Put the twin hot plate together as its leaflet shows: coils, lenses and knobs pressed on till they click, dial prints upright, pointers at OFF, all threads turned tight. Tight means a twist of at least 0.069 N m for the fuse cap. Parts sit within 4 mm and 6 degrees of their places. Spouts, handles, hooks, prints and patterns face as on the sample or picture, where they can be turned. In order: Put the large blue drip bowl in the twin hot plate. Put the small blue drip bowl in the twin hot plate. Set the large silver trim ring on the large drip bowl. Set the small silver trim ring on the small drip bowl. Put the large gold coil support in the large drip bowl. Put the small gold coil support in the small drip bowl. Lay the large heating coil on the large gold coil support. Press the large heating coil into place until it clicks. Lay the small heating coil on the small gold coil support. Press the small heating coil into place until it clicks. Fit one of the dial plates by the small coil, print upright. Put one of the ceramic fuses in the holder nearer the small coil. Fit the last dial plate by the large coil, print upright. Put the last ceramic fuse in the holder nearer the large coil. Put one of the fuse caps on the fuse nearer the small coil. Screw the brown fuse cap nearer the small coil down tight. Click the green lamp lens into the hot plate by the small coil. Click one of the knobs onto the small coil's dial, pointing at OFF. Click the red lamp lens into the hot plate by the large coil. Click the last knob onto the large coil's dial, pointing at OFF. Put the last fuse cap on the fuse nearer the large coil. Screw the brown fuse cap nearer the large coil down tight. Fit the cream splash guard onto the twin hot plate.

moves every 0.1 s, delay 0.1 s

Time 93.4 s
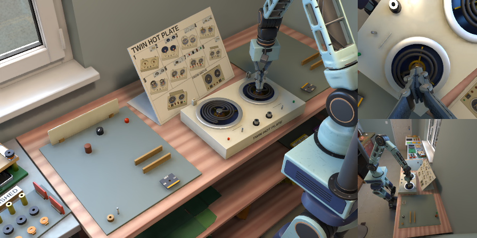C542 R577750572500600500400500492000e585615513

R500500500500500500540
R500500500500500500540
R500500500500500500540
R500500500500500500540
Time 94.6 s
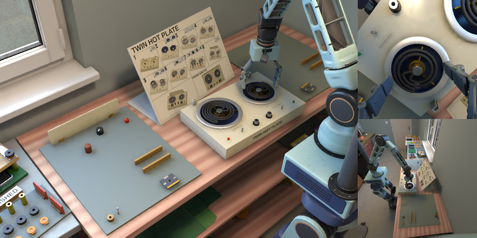C542 R577751572500600500400500492110e585615513

R502512500
R501509500
R500504500
hold
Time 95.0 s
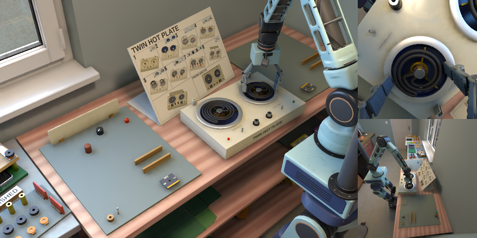C542 R578755572500600499400500492110e585617515

hold
R500500500500500500460
R500500500500500500460
R500500500500500500460
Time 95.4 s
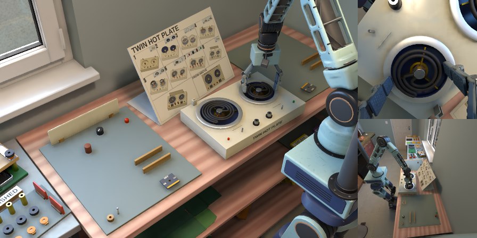C542 R578755572500600499400500492106e585617516

R500500500500500500460
R500500500500500500490
R500501500500500500490
R500499500500500500490
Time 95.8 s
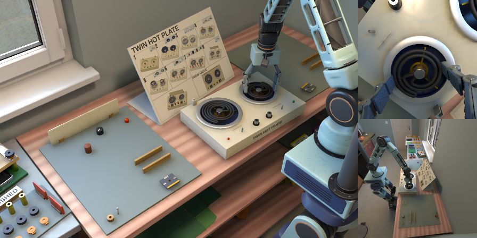C542 R578755572500600499400500492101e585617516

R500498500
R500497500
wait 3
R500497500500500500510
hold
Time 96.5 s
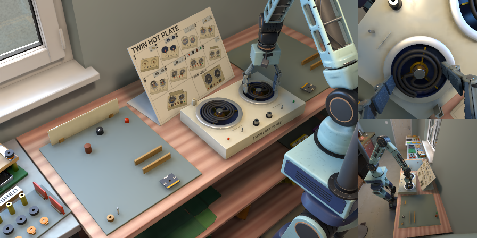C542 R578755572500600499400500492100e585617515

hold
hold
hold
hold
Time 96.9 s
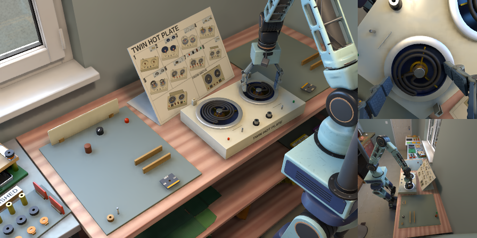C542 R578754572500600500400500492110e585617515

R500500500
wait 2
R500493500
R500485500
R500481500
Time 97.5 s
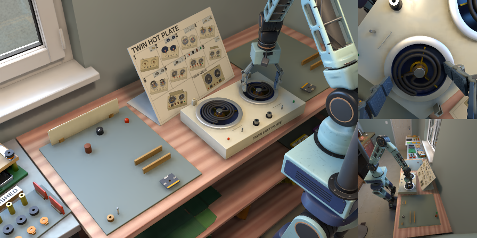C542 R578754572500600499400500492111e585616514

R501483500
R500491500
R500497500
hold
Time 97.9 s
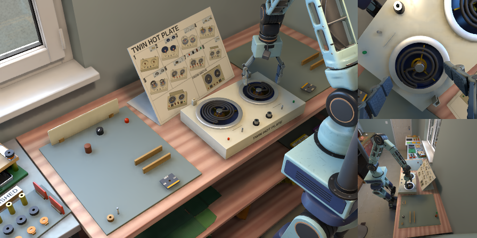C542 R578747572500600500400500492110e587613511

hold
R507500503500509500460
R515501506500520500460
R527501511500533500460
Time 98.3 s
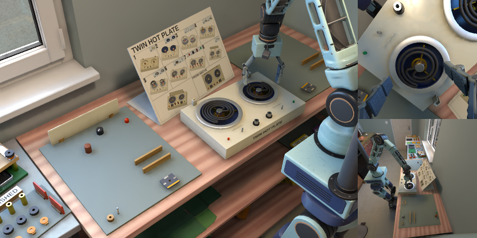C542 R579746572500600500400500497110e587614511

R535502514500544500462e496507508
R539502515500549500500
R539501515500550500500
R540501516500551500500
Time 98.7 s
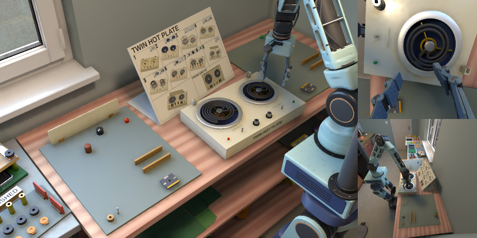C542 R593747578500600499416500554065e586616514

R540502516500551499500
R541502517500552499500
R539502515500551500500
R540501515501551500500
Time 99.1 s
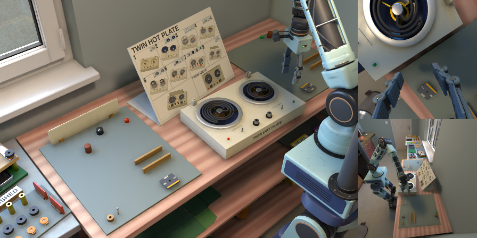C542 R610748584500600499478501597065e586622522

R539502516500550499500
R537505515500547499500
R533509513500542499500
R521514507501526500500e500519516
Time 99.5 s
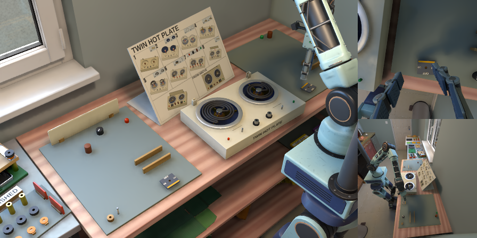C542 R627749591500600499549501587065e586630531

R507517503501509500500e498513510
R500512500e498506504
Re499501501
hold
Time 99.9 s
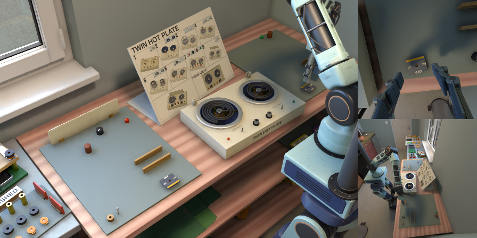C542 R632755593500600499568500573065e587636536

R499500500
hold
hold
R500508500
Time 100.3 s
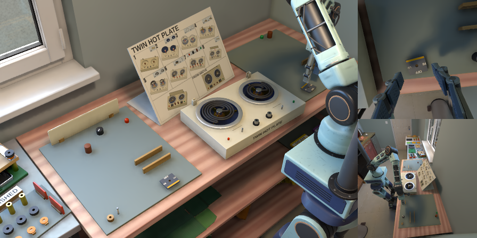C542 R632755593500600500568500573065e587636536

R499517500
R499523500
R500524499
R500521499500501500500
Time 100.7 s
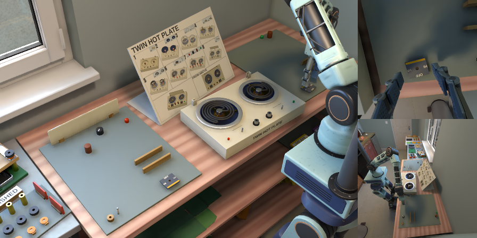C542 R632759593500600499568500573065e587639538

R500514500
R500507500
hold
hold
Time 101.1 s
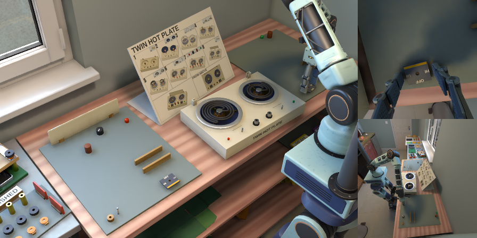C542 R632767593500600499569500573065e587642541

hold
R500500500500500500460
R500500500500500500460
R500500500500500500460
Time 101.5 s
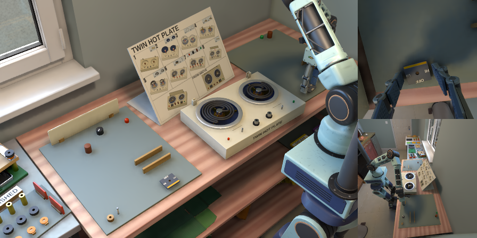C542 R632767592500600499569500573062e587642541

R500500500500500500460
R500500500500500500490
R500500500500500500490
R500499500500500500490
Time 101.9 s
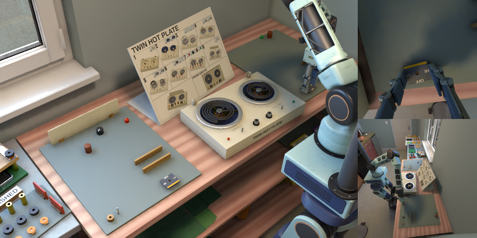C542 R632767592500600499569500573050e587642541

R500492500
R499484499500497500500
R493479492500484500500
R487478484500470500500
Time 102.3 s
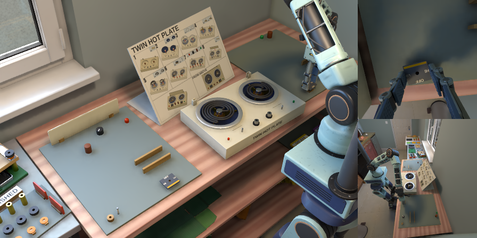C542 R632764592500600500567500574050e587640539

R481482477499458500500
R479487474499451500500
R477489472499448500500
R478489472499448500500
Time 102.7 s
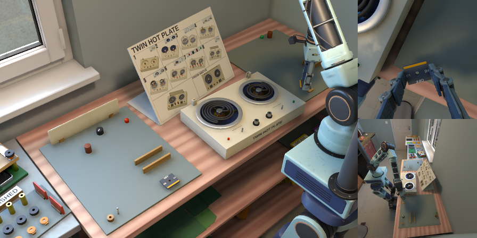C542 R623756582501600500506500600050e588627529

R478489472499447500500
R478490472499447500500
R478490472499448500500
R477489472499448501500
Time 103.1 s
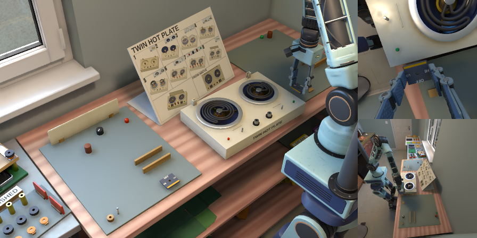C542 R613751570501600500433501574050e593615517

R477489472499447501500
R478490473499448500500
R478490472499447500500
R478490473500449500500
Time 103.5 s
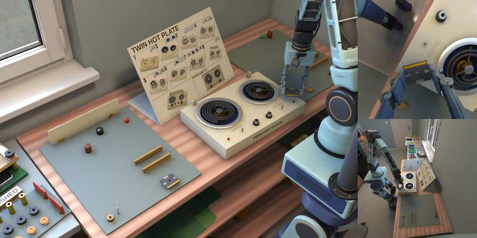C542 R603746558501600500400501504050e598607506

R480494475500453501500
R483501479499460500500
R490509488499476500500
R496514496499492500500
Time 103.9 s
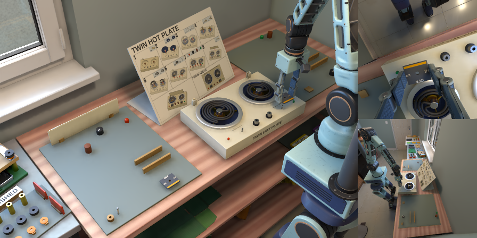C542 R595745548501600500418501442050e602603497

R500511500
hold
hold
hold
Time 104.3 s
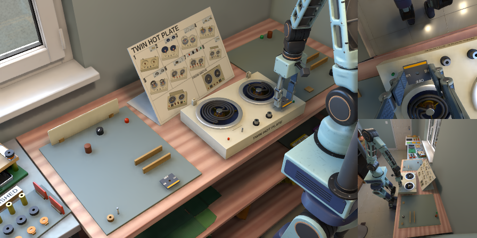C542 R595749548501600499420500440050e601604501

R500505500
R500510499
R500512499
R500510500
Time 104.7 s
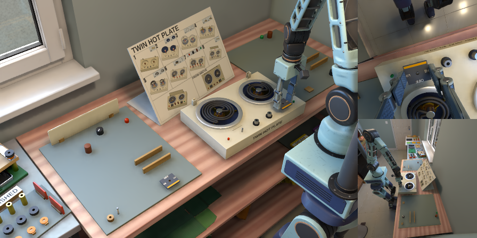C542 R595751547501600499420500440050e600605502

R500510500
R499510500
R500507500
hold
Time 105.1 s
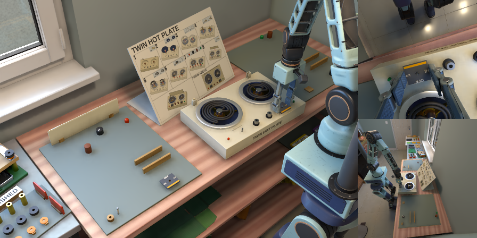C542 R595756547501600499420500440050e599607506

hold
R500500500500500500510
R499500500500500500507
hold
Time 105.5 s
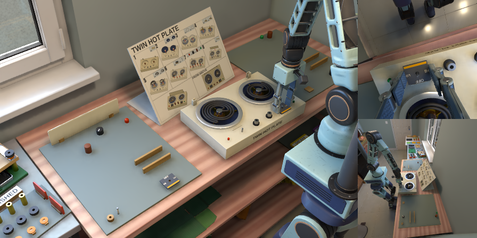C542 R595756547501600499420500440052e599607507

hold
R500498500
R501491501
R504484503
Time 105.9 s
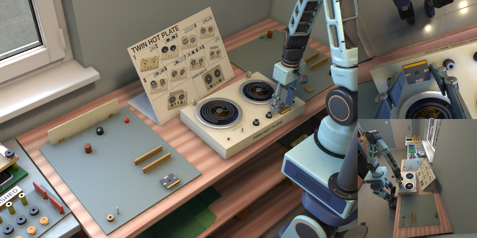C542 R595755547501600499420500440059e599607507

R515484515e506496494
R526489528
R534495536500499500500
R537497538
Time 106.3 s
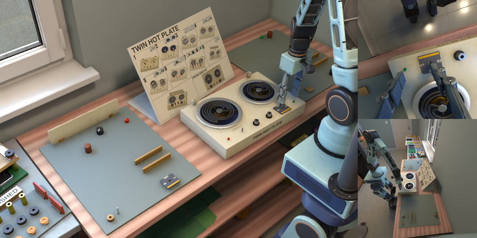C542 R601749554501600499420500440057e602606505

R537498539
R537498539
R538499539
R537498539501499500500
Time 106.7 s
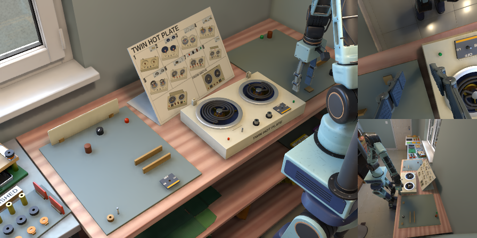C542 R619748572500600499420499439057e607610515

R537498539
R537498539
R536499538
R536499538
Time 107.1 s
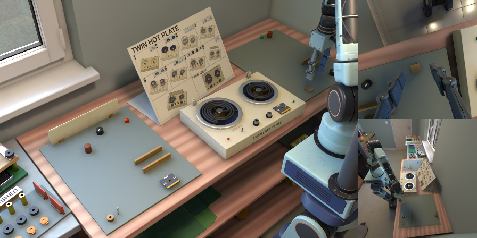C542 R633748587500600499421499439057e615617526

R536498538501499500500
R537498538
R538498539
R537499538
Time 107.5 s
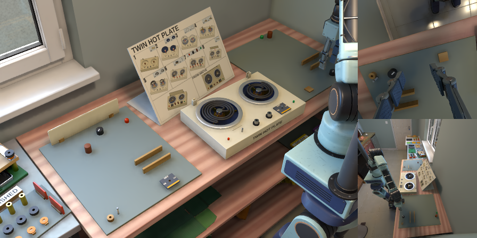C542 R651747605499600499422499438057e623627536

R536498538501499499500
R536499538
R535502537
R530507532
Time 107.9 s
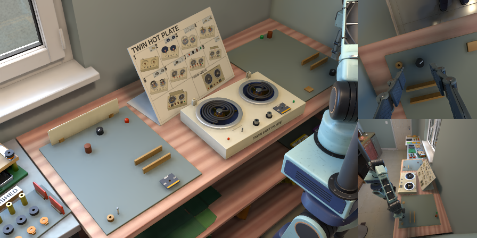C542 R667747621500600499422499437057e633643545

R517512519
R506515508
R500510502
hold
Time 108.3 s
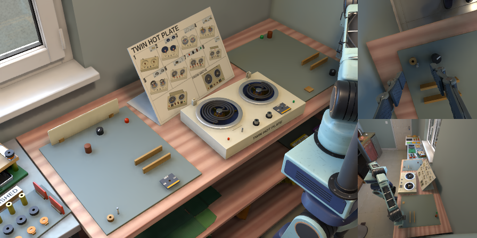C542 R673752628500600499422499437057e640658551

hold
hold
R500500500500500500463
hold
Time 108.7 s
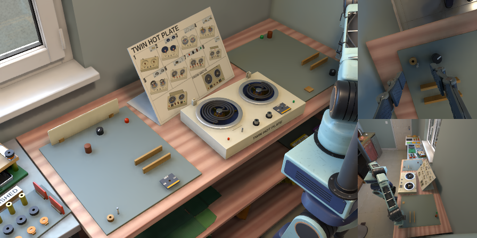C542 R673752628500600500422500437057e640657550

hold
hold
hold
hold
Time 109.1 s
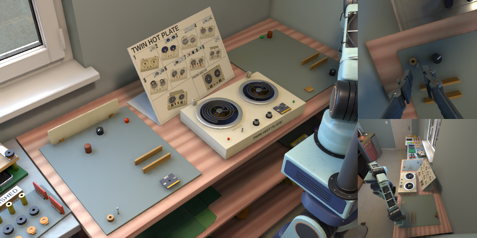C542 R673752628500600500422500437020e640657550

R500502500
R500509501
R500516501
R500522500
